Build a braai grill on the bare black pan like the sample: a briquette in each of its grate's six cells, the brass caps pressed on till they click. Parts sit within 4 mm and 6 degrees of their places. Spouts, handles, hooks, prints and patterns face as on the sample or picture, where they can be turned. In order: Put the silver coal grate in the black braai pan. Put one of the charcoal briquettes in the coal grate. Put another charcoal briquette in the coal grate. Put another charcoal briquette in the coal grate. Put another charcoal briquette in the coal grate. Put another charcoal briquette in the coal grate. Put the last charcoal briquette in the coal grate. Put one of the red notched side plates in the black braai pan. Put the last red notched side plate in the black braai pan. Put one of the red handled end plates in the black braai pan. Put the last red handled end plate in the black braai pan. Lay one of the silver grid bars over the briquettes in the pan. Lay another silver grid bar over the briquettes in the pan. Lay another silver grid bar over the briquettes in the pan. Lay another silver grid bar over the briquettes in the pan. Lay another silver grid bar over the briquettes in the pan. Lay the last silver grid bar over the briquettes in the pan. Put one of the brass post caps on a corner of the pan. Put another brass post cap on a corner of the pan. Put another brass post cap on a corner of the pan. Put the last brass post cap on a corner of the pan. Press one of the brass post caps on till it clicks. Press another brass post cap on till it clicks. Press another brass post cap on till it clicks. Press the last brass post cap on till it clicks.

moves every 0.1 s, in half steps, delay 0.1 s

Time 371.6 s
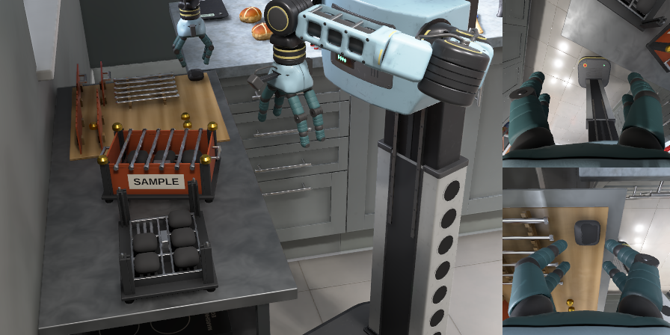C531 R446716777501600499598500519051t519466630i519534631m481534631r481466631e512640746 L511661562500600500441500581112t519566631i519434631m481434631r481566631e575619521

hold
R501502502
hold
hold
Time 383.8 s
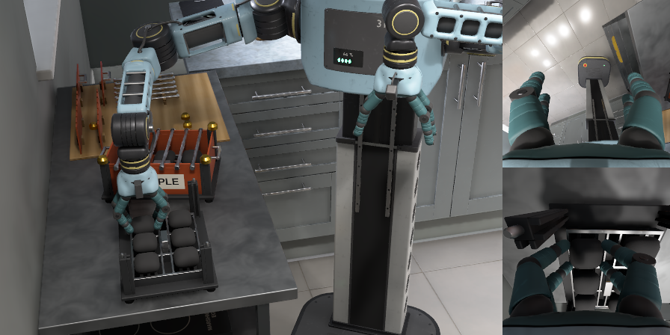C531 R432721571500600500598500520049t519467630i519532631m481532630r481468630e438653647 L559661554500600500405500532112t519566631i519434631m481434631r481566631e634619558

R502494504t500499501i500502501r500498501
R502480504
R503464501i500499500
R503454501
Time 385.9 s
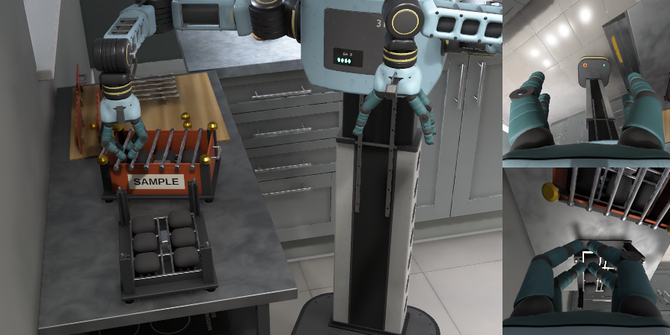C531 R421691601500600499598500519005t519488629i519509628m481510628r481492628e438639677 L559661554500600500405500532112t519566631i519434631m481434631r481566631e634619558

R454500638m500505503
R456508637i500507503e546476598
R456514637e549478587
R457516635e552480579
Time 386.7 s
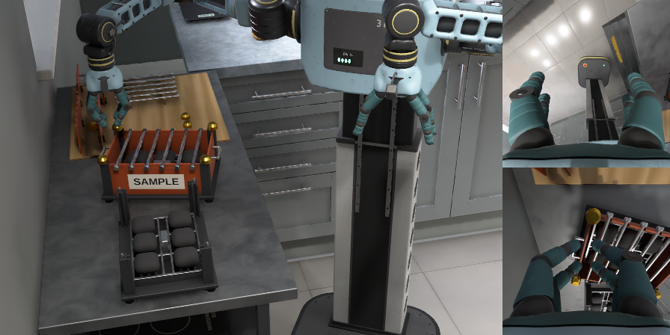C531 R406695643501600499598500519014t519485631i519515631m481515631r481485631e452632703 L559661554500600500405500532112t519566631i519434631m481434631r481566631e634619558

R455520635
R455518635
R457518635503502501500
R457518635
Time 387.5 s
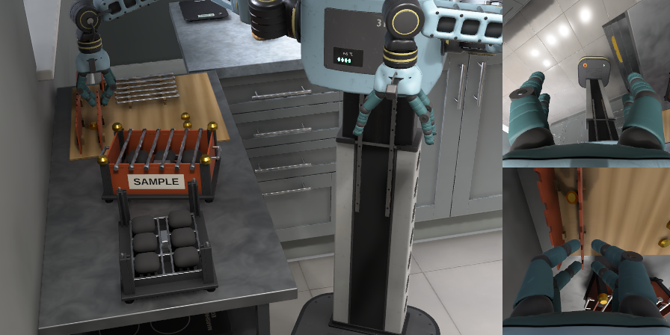C531 R391702687501600500598499519014t519485631i519515631m481515631r481485631e461632712 L559661554500600500405500532112t519566631i519434631m481434631r481566631e634619558

R484524553
R493518526
hold
hold
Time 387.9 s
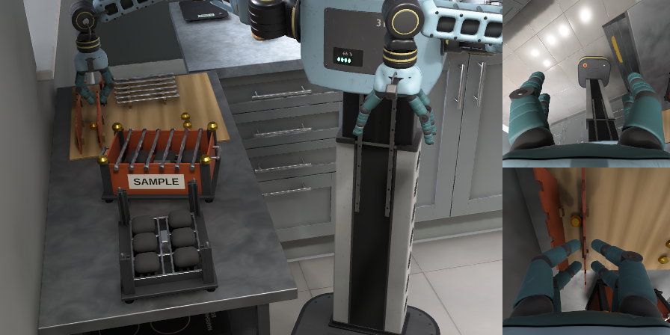C531 R387706696500600500598500519014t519485631i519515631m481515631r481485631e460634712 L559661554500600500405500532112t519566631i519434631m481434631r481566631e634619558

hold
R500510500
R500522500
R500534500
R501538502
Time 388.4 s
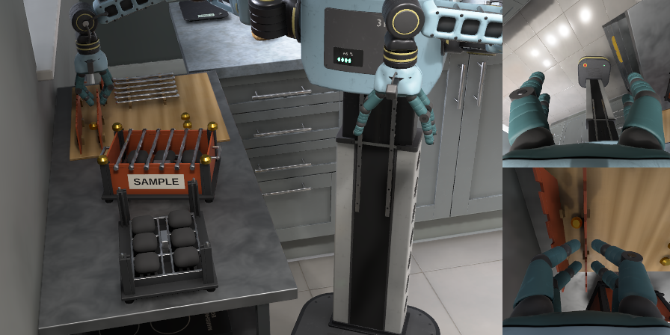C531 R387709696500600500598500519014t519485631i519515631m481515631r481485631e459635711 L559661554500600500405500533112t519566631i519434631m481434631r481566631e634619558

R501536502
R503530501
R503518501
hold
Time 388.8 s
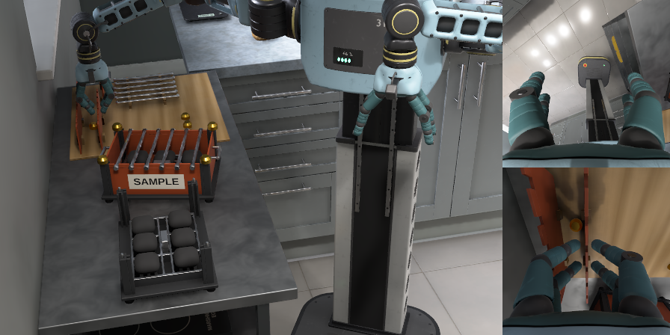C531 R387714696500600500598500519014t519485631i519515631m481515631r481485631e458636711 L559661554500600500405500533112t519566631i519434631m481434631r481566631e634619558

hold
hold
Rt500504500i500495500m500495500r500505500
hold
Rt500504500i500495500m500495500r500505500
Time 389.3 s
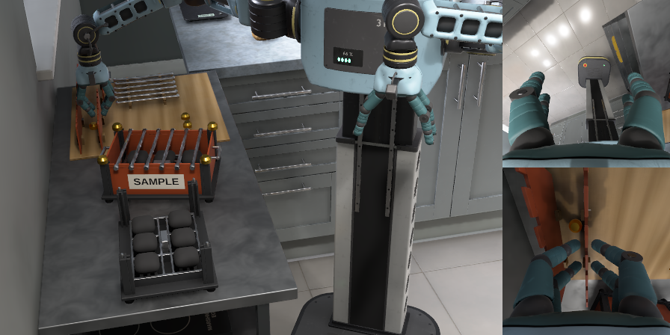C531 R387715696500600500598500519011t519486631i519513631m481513631r481487631e458636710 L559661554500600500405500532112t519566631i519434631m481434631r481566631e634619558

Rt500504500i500495500m500495500r500505500
Rt500504500i500495500m500495500r500505500
Rt500504500i500495500m500495500r500505500
R503496501t500501500i500498499m500498499r500501499
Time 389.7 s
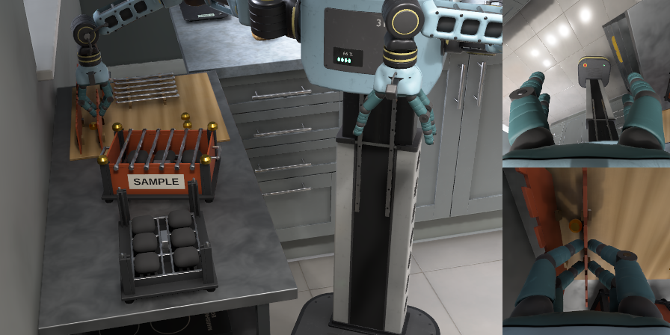C531 R387715696500600500598500519002t519490631i519509632m481509631r481491631e458636710 L559661554500600500405500533112t519566631i519434631m481434631r481566631e634619558

R503482501t500508495i500485492m500485492r500515492
R503464501t500517490i500473482m500473482r500528482e507494505
R503442501t500523485i500465474m500465474r500536474e511490508
R505428502t500522487i500466475m500466475r500535475
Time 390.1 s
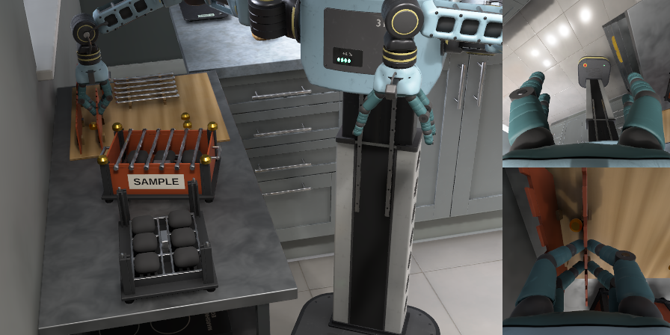C531 R387712696500600500598500519000t519492630i519507631m481507631r481492631e459635711 L558661554500600500405500533112t519566631i519434631m481434631r481566631e634619558

R505418502i500467476m500467476r500534475
R506416499
R506416495
R511414486
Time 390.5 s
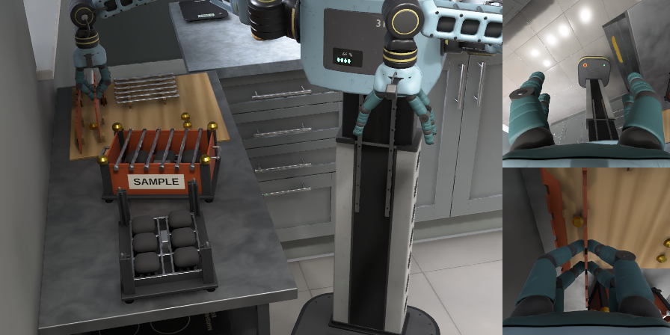C531 R387700696500600500598500519000t519493629i519506631m481506630r481493631e461631712 L559661554500600500405500532112t519566631i519434631m481434631r481566631e634619558

R520414469e512480505
R531414451
R544420428
R556428411
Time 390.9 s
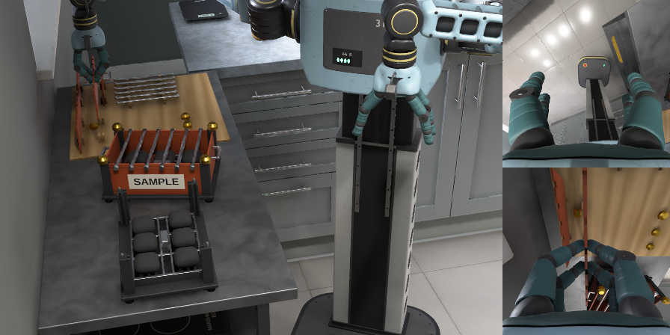C531 R389688692500600501598500519000t519493629i519506631m481507630r481493631e463628713 L559661554500600500405500532112t519566631i519434631m481434631r481566631e634619558

R563438396
R567444389
R570454386e495492494
R570462383
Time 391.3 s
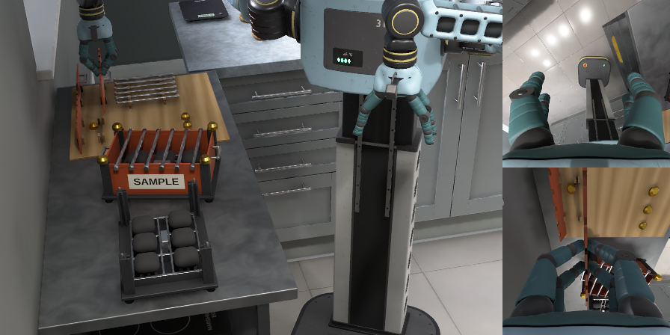C531 R400676673499600501598500519000t519493629i519506631m481507630r481493631e465624713 L559661554500600500405500532112t519566631i519434631m481434631r481566631e634619558

R572474382
R571482380
R573494379
R573502379497502499500e455512465
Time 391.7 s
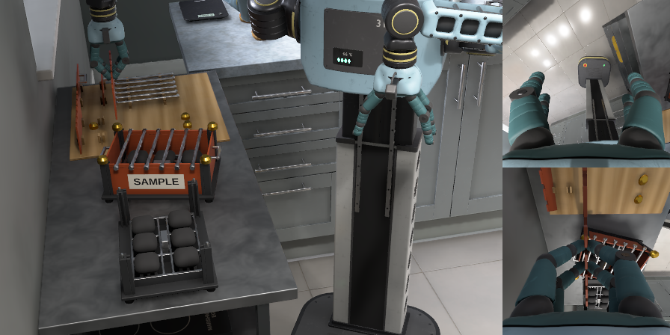C531 R409672656500600501598500519000t519493629i519506631m481506630r481493631e462623711 L559661554500600500405500533112t519566631i519434631m481434631r481566631e634619558

R575510379t500520488e448516455
R573512379
R573514379
R573514379
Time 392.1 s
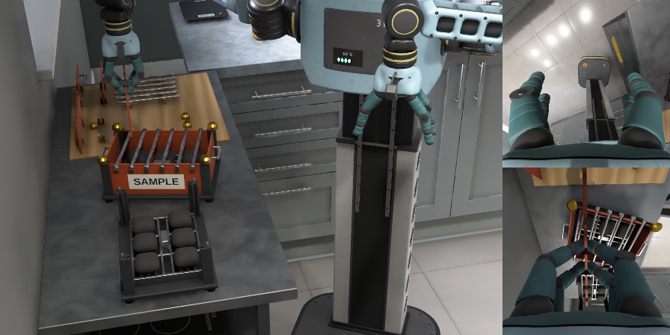C531 R422674634499600501598500518000t519493629i519506630m481506630r481493631e452625702 L559661554500600500405500533112t519566631i519434631m481434631r481566631e634619558

R575516379
R574516377
R575516379
R575514379
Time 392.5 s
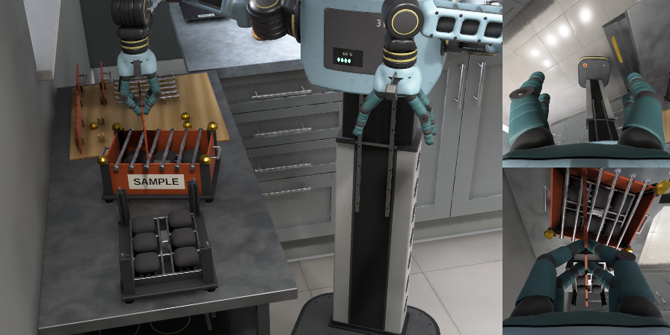C531 R434677614500600501598500518000t519493629i519506630m481506630r481493631e441632686 L559661554500600500405500533112t519566631i519434631m481434631r481566631e634619558

R573514379
R573514379
R573514379
R574512381e501558358
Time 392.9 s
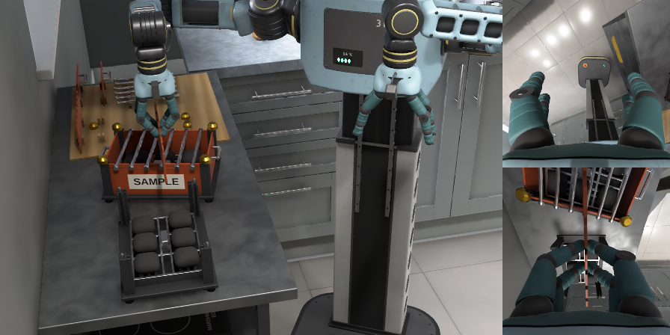C531 R444680596500600501598500518000t519493629i519506630m481506630r481493631e436642669 L559661554500600500405500533112t519566631i519434631m481434631r481566631e634619558

R574512381498502501500e513540363
R575512383e522518367
R570512390e527500381
R562512401e530496397
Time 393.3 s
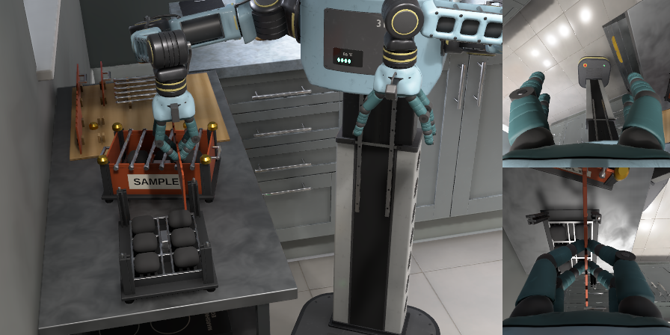C531 R455683576500600501599499517000t519493629i519506630m481507630r481493631e437650646 L559661554500600500405500533112t519566631i519434631m481434631r481566631e634619558

R546514427e525496426
R530516453
R516512478
hold
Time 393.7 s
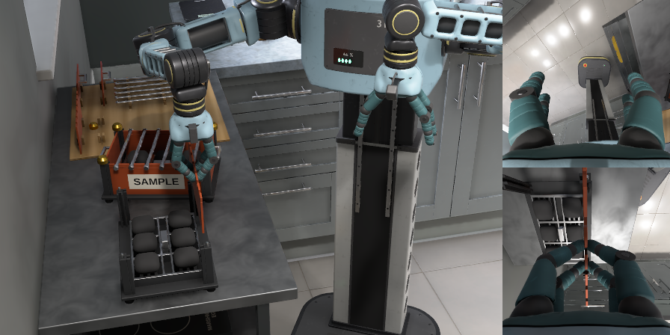C531 R464686561500600501599500517000t519493629i519506630m481507630r481493631e442650631 L559661554500600500405500532112t519566631i519434631m481434631r481566631e634619558

hold
hold
hold
R501500502499500498500
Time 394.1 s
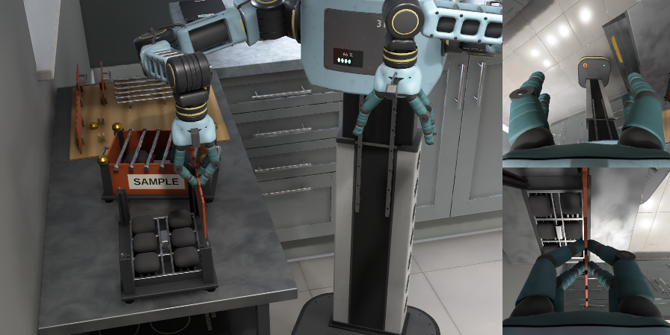C531 R464687561500600501599500517000t519493629i519506630m481507630r481493631e442650631 L559661554500600500405500532112t519566631i519434631m481434631r481566631e634619558

R501504502500500496500
R502508504499500494500
R502510504
R502512504500500496500
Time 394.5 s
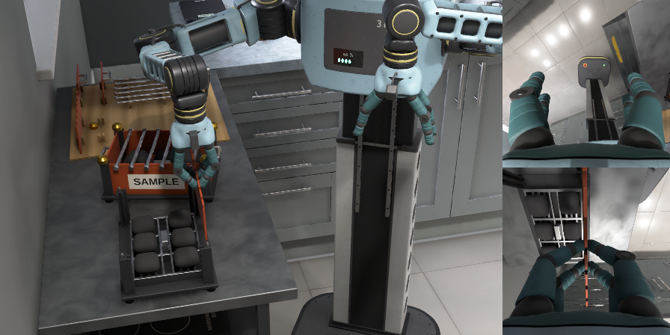C531 R464689561503600501599497517000t519493629i519506630m481507630r481493631e442651632 L559661554500600500405500533112t519566631i519434631m481434631r481566631e634619558

R504512503
R504512503
R504510503t499520489i500467475r500534474
R502506504
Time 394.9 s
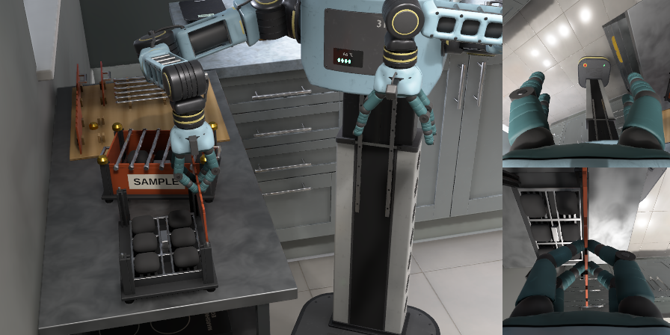C531 R464691561504600501598496517000t519493629i519506630m481506630r481493631e442652633 L559661554500600500405500532112t519566631i519434631m481434631r481566631e634619558

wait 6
R504494503
hold
hold
R504510503
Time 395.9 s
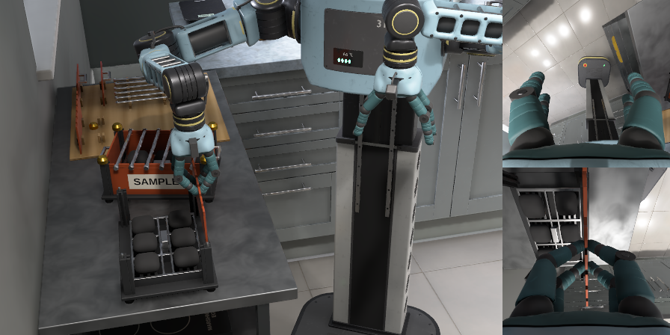C531 R464692561504600501598496517000t518493629i519506630m481507630r481493631e442652633 L559661554500600500405500533112t519566631i519434631m481434631r481566631e634619558

R504526503
R502544504
R502550504
R502556504
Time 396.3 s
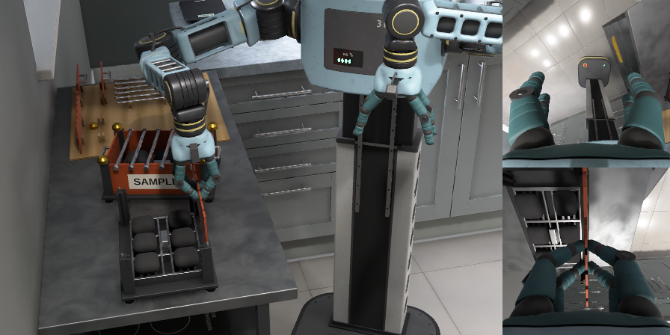C531 R464698561504600501598496517000t518493629i519506630m481507630r481493631e442654634 L559661554500600500405500533112t519566631i519434631m481434631r481566631e634619558

R504556503
R504552503
R504544503
R502532504
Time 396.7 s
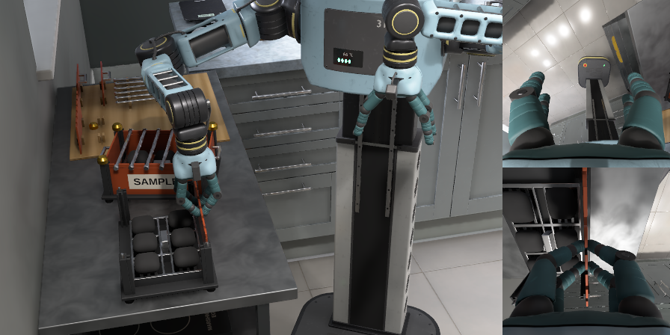C531 R464707561504600501599496517000t518493629i519506630m481507630r481493631e442657635 L559661554500600500405500532112t519566631i519434631m481434631r481566631e634619558

R504522503
R504512503
hold
hold
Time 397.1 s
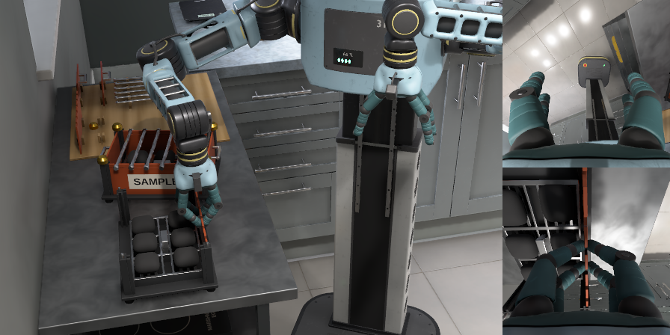C531 R464712561504600501599496517000t518493629i519506630m481507630r481493631e442658635 L559661554500600500405500532112t519566631i519434631m481434631r481566631e634619558

hold
R503498501t500515493i500473483m500473483r500527482
Rt500505498i500490495m500490495r500510495
Rt500499500i500501500m500501500r500499500
Rt500497500i500503500m500503500r500497500
Rt500495500i500505500m500505500r500495500
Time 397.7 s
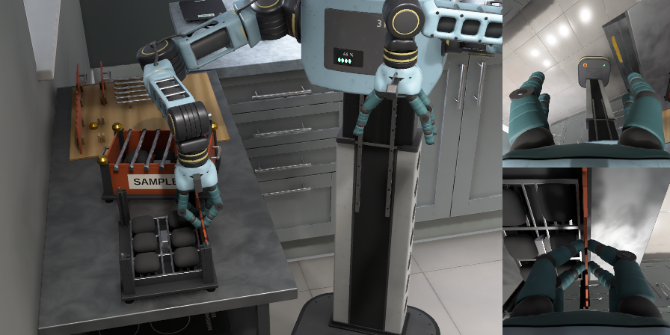C531 R464712561504600501598496517002t519491630i519509631m481509631r481491631e443658635 L559661554500600500405500533112t519566631i519434631m481434631r481566631e634619558

hold
Rt500498500i500504500m500504500r500496500
Rt500499500i500504500m500503500
R502494504t500499501m500503500r500498500
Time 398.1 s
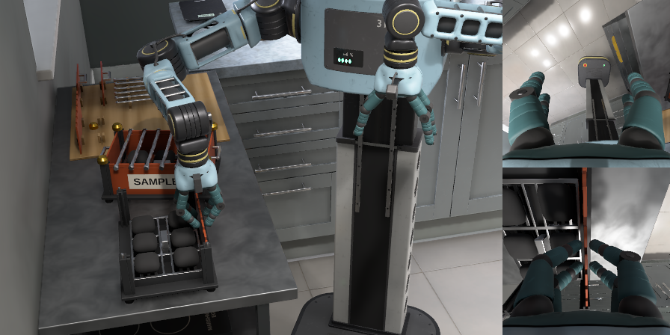C531 R464712561504600501598496517009t519487630i519512631m481513631r481487631e443658635 L559661554500600500405500532112t519566631i519434631m481434631r481566631e634619558

R500478504t500498501
R496458509r500499500
R483444529
R466438553
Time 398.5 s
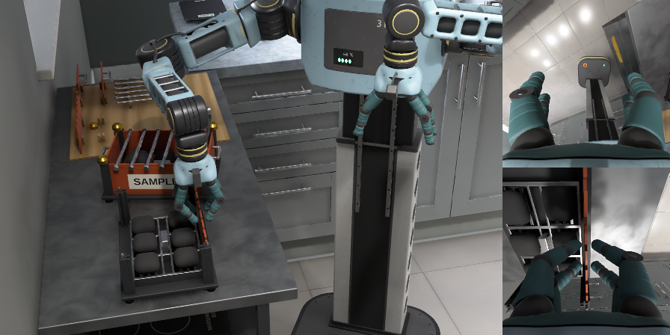C531 R464707562504600501598496517013t519485631i519515631m481515631r481485631e442657636 L559661554500600500405500532112t519566631i519434631m481434631r481566631e634619558

R450436577
R438434594501500502500
R432434604
R429436611
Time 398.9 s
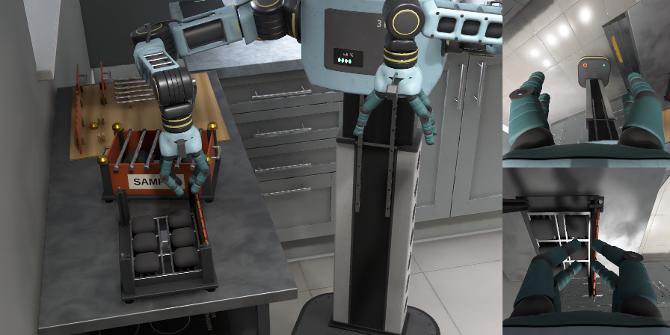C531 R456697574503600500599497517013t519485631i519515631m481515631r481485631e438652646 L559661554500600500405500533112t519566631i519434631m481434631r481566631e634619558

R428442613
R425448617
R423458618503498501500
R422468621
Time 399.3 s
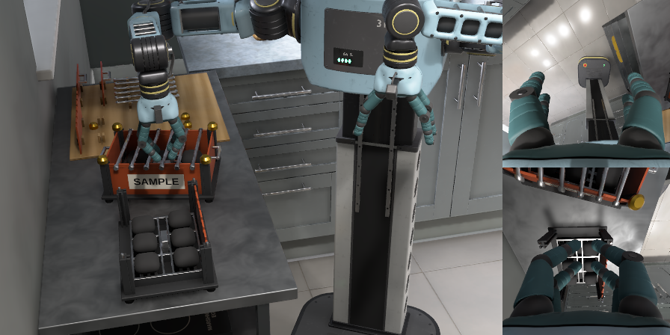C531 R441687594503600500598497517013t519485631i519515631m481515631r481485631e436642671 L559661554500600500405500532112t519566631i519434631m481434631r481566631e634619558

R423478622
R422488623501500502500
R422496623e547454597
R422504623e548468585
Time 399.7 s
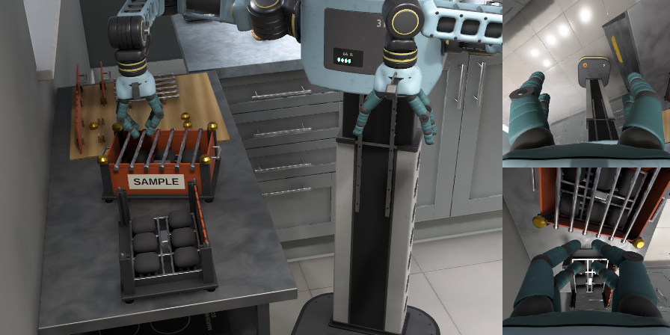C531 R429685612503600500598497518013t519485631i519515631m481515631r481485631e441634685 L559661554500600500405500532112t519566631i519434631m481434631r481566631e634619558

R422510621e548470572
R422516621501500502500e544478560
R422522621
R424526620
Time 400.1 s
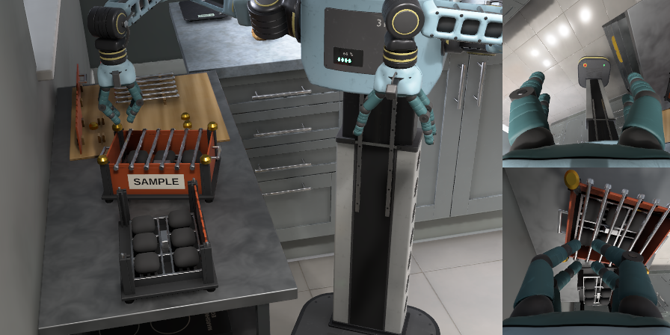C531 R416687632502600500598498518013t519485631i519515631m481515631r481485631e449629699 L559661554500600500405500532112t519566631i519434631m481434631r481566631e634619558

R424532620
R423534618
R423534618502498504500
R423536618e511508512
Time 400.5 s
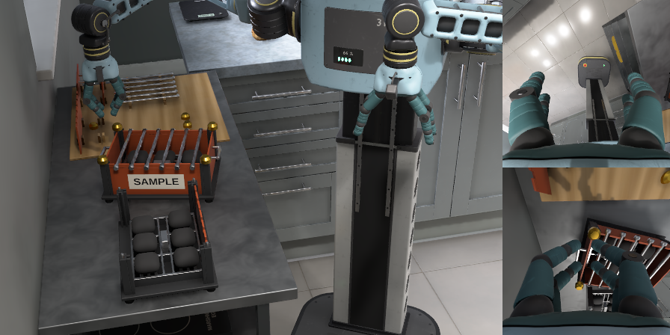C531 R401693654502600499598498518013t519485631i519515631m481515631r481485631e455626705 L559661554500600500405500532112t519566631i519434631m481434631r481566631e634619558

R425536617
R425536617
R425536617
R424536615
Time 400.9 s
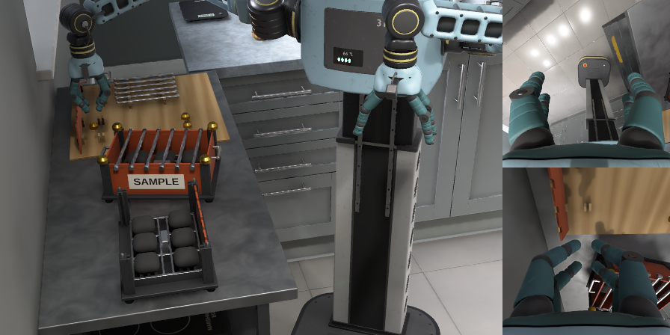C531 R389699671502600500598498519013t519485631i519515631m481515631r481485631e455628706 L559661554500600500405500532112t519566631i519434631m481434631r481566631e634619558

R429532608
R436530598
R450522577
R466516556502500504500
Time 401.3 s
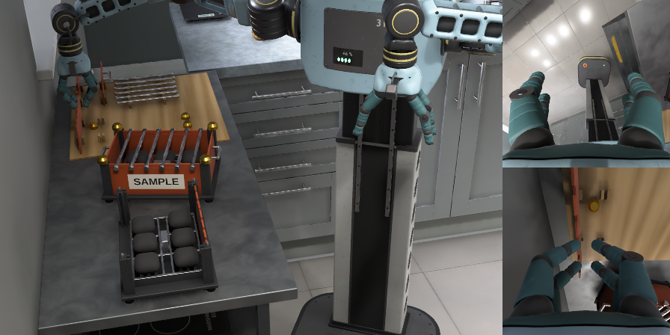C531 R376705690502600499598499519013t519485631i519515631m481515631r481485631e450633701 L559661554500600500405500532112t519566631i519434631m481434631r481566631e634619558

R480508531
hold
hold
R503498501
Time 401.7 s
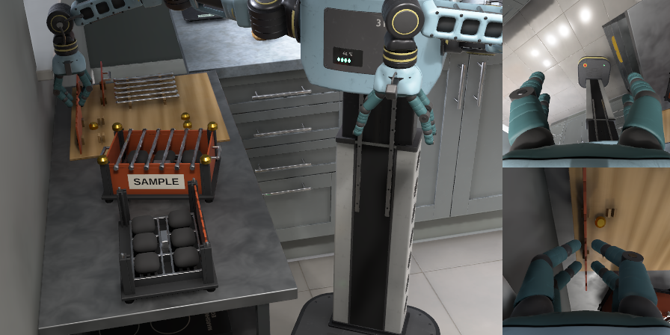C531 R374706694500600500598500519013t519485631i519515631m481515631r481485631e448634699 L559661554500600500405500533112t519566631i519434631m481434631r481566631e634619558

hold
hold
R502510499
R502522499
R502534499
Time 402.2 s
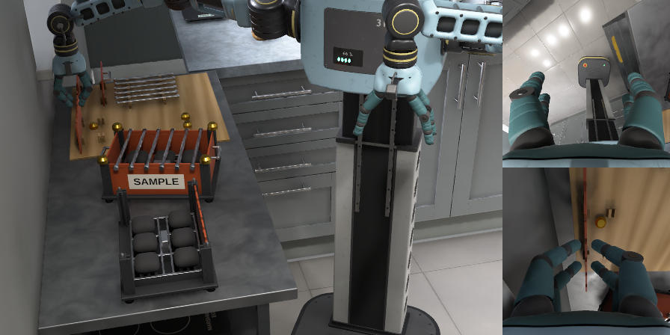C531 R374708694500600500598500519013t519485631i519515631m481515631r481485631e448635698 L559661554500600500405500533112t519566631i519434631m481434631r481566631e634619558

R502538499e495522494
R502536499e494520492
R503528501
R503518501
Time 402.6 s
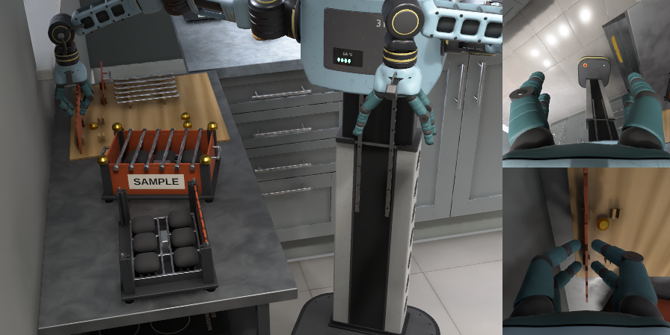C531 R373714693500600500598500519013t519485631i519515631m481515631r481485631e447637698 L559661554500600500405500532112t519566631i519434631m481434631r481566631e634619558

hold
hold
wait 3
Rt500505500i500496500m500495500r500505500
hold
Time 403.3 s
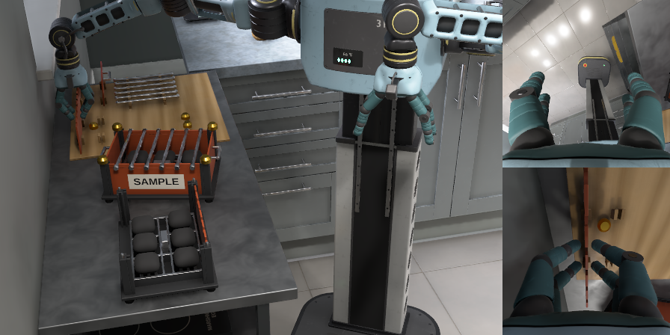C531 R373716693500600500598500519013t519485631i519515631m481515631r481485631e447638697 L559661554500600500405500532112t519566631i519434631m481434631r481566631e634619558

Rt500505500i500496500
Rt500505500i500496500m500495500r500505500
Rt500505500i500496500m500495500r500505500
Rt500505500i500496500r500505500
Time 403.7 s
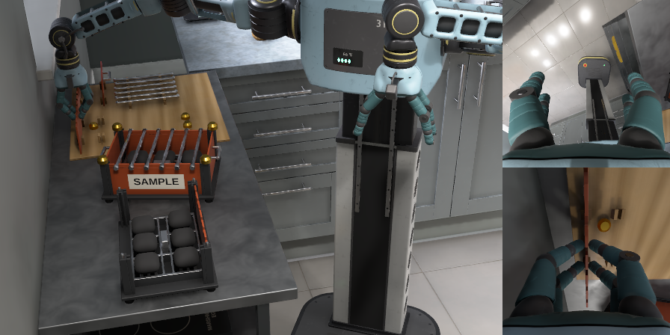C531 R373716693500600500598500519003t519491631i519510631m481510631r481491631e447638697 L559661554500600500405500533112t519566631i519434631m481434631r481566631e634619558

Rt500501500i500499500m500499500r500501500
Rt500509495i500486493m500485492r500514493
Rt500518489i500473483m500472482r500526483
Rt500524484i500465475m500465474r500534475
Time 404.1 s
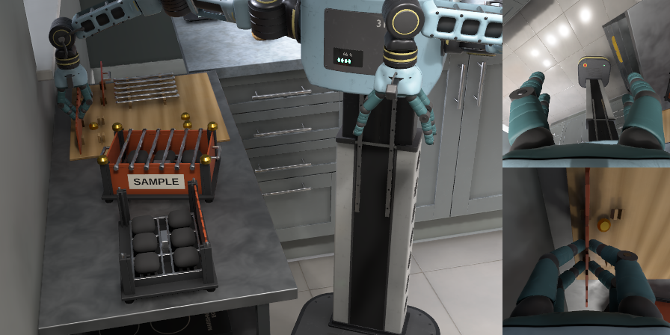C531 R373716693500600500598500519000t519494631i519508631m481508631r481493631e447638697 L559661554500600500405500532112t519566631i519434631m481434631r481566631e634619558

R504494503t500522486m500466476
R505478502
R506458499i500467477
R516434492
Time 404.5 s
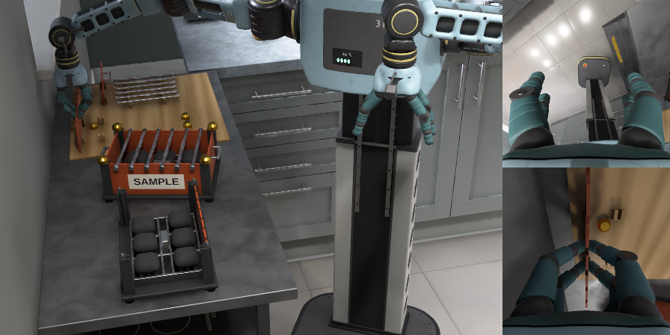C531 R373714693500600500598500519000t519494630i519508630m481507630r481494630e447637698 L559661554500600500405500532112t519566631i519434631m481434631r481566631e634620558

R528412481
R547400465
R562396450e546458546
R571398437
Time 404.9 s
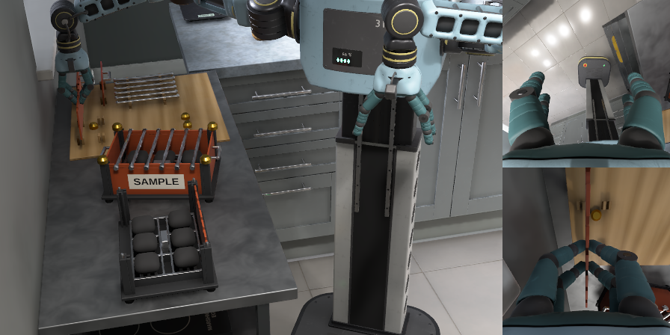C531 R378701690500600501598500519000t519494630i519508630m481507630r481494630e451632702 L559661554500600500405500533112t519566631i519434631m481434631r481566631e635620558

R572398430
R566398426
R560400420
R550408409
